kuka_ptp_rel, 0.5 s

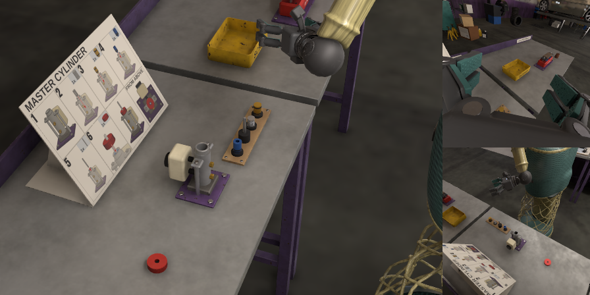R joints 154 -5 48 125 90 90 154, 607 -16 322, 69 -66 -28, -71 -69 -13, 112. Torso joints 609. Base. Camera 61 1308 1227, 35 -65 -67, -88 -47 0

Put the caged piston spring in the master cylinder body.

PTP_REL {A1 0.10, A2 0.00, A3 0.08, A4 0.08, A5 0.07, A6 0.05, A7 0.05}
SET_base({forward 64.9, left 1.2, turn_left 2.14})
